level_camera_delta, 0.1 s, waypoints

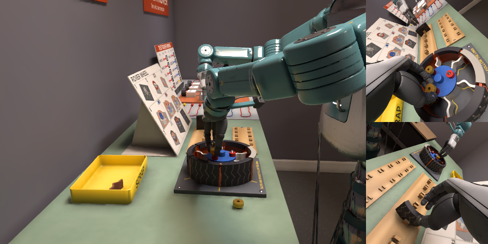R 92 294 1244, 0 100 0, -14 0 -99, 24, tips 15 27 125, 24 66 125, 7 66 125. L 79 307 805, -1 100 -1, 22 -1 -98, 17, tips 15 -31 124, 24 -62 125, 6 -62 125. Base. Camera 387, -1 27 96, 100 2 0

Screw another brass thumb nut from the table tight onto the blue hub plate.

R500500500500500500499t500500500i500500500m500500500 L500500500500524500487t501486496i499507498m500508497 B500500500
